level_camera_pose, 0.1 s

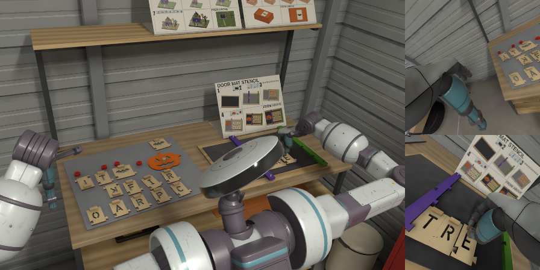R 455 967 1448, 1 100 0, -42 0 91, 6, tips 21 45 153, 29 72 154, 6 72 154. L -430 718 796, -1 100 0, 66 0 -75, 119, tips 21 14 152, 30 -130 154, 6 -130 154. Base. Camera 1021, 3 53 85, 100 -6 0
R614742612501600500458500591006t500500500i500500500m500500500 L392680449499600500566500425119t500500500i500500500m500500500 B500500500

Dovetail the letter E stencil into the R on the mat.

R614743612501600500457501590000t503524491i500487495m501492496
